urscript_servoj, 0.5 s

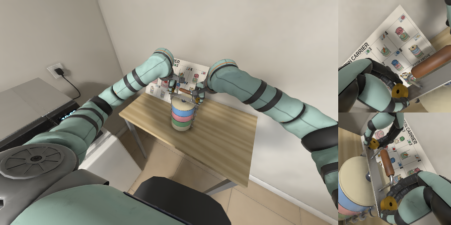R joints 76 29 -55 99 81 -100 82, 490 36 240, 1 0 -100, 89 45 1, 21, tips 13 21 104, 20 54 105, 5 55 105. L joints 54 41 -30 109 83 -125 95, 522 176 240, 0 1 -100, -100 -5 0, 21, tips 13 -21 104, 20 -54 106, 5 -55 105. Torso joints 354. Base. Head 20 47. Camera 85 28 592, 61 23 -76, 34 -94 -1
servoj([1.3192, 0.5000, -0.9598, 1.7340, 1.4106, -1.7380, 1.4324]) # right
rq_move(189) # right
set_thumb([0.013, 0.021, 0.104]) # right
set_index([0.020, 0.054, 0.105]) # right
set_middle([0.005, 0.055, 0.105]) # right
servoj([0.9438, 0.7230, -0.5184, 1.8951, 1.4424, -2.1857, 1.6603]) # left
rq_move(188) # left
set_thumb([0.013, -0.021, 0.104]) # left
set_index([0.020, -0.054, 0.106]) # left
set_middle([0.005, -0.055, 0.105]) # left
set_torso([0.354])
set_base([0.000, 0.000, 0.0000])
set_head([0.3486, 0.8237])

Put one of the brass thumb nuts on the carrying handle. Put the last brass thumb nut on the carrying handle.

servoj([1.3168, 0.4947, -0.9667, 1.7285, 1.4088, -1.7401, 1.4431]) # right
rq_move(235) # right
set_thumb([0.014, 0.032, 0.102]) # right
set_index([0.019, 0.048, 0.103]) # right
set_middle([0.006, 0.051, 0.104]) # right
servoj([0.9322, 0.7216, -0.5171, 1.8961, 1.4278, -2.1686, 1.6403]) # left
rq_move(236) # left
set_thumb([0.014, -0.032, 0.102]) # left
set_index([0.019, -0.047, 0.104]) # left
set_middle([0.005, -0.050, 0.103]) # left
set_base([0.000, 0.000, -0.0002])
set_head([0.3473, 0.8235])
